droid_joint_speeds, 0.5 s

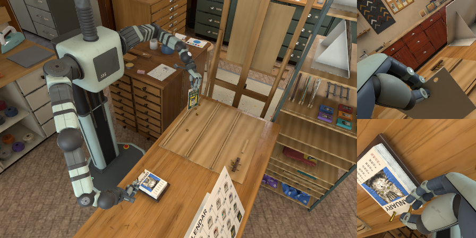R joints 70 33 13 34 -63 -55 100, 490 -256 79, -9 99 -14, 0 -14 -99, 15, tips 13 26 104, 20 53 106, 5 53 105, -8 33 55. L joints 130 110 39 117 27 -8 -93, 428 343 232, 26 -42 -87, -90 20 -37, 0, tips 13 -34 104, 19 -41 105, 7 -40 105, -9 -36 47. Torso joints 822. Base. Camera 915 -620 1048, -37 61 -71, 83 55 4

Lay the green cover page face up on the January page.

[0.72, -0.31, -0.54, 1.21, 0.07, 0.82, 0.30, 0.82, 0.000, 0.000, 0.000, 0.000, 0.000, 0.000, 0.000, 0.000, 0.000, 0.000, 0.000, 0.000, 0.29, -0.47, -0.64, -0.12, -0.70, -0.27, 0.08, 1.00, -0.001, -0.003, 0.000, 0.000, 0.000, 0.000, 0.000, 0.003, -0.002, -0.001, -0.003, -0.003, -0.002, 0.000, 0.000, 0.000]
